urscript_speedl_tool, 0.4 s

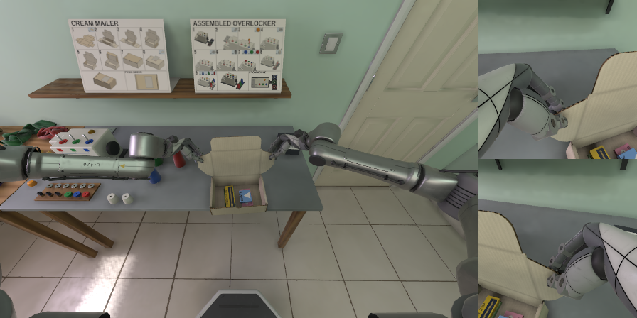R 139 510 512, -60 79 -14, -10 10 99, 0, tips 17 42 134, 26 55 134, 9 55 136, -12 52 131. L -160 510 491, 61 79 -5, 4 -10 -99, 0, tips 17 -43 134, 25 -56 136, 7 -56 134, -11 -53 131. Base. Head 0 46. Camera 1450, 0 72 69, 100 0 0

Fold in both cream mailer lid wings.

speedl(in_tool([0.008, -0.040, 0.006, -0.50, -0.01, 0.70]), a=5) # right
rq_move(255) # right
set_thumb([0.000, 0.000, 0.000]) # right
set_index([0.000, 0.000, 0.000]) # right
set_middle([0.000, -0.003, -0.003]) # right
set_ring([0.000, 0.000, 0.000]) # right
speedl(in_tool([0.006, 0.040, 0.004, 0.48, 0.00, -0.68]), a=5) # left
rq_move(255) # left
set_thumb([0.000, 0.000, 0.000]) # left
set_index([0.000, 0.000, 0.000]) # left
set_middle([0.000, -0.002, -0.001]) # left
set_ring([0.000, 0.000, 0.000]) # left
set_base([0.000, 0.000, 0.000])
set_head([0.00, 0.00])
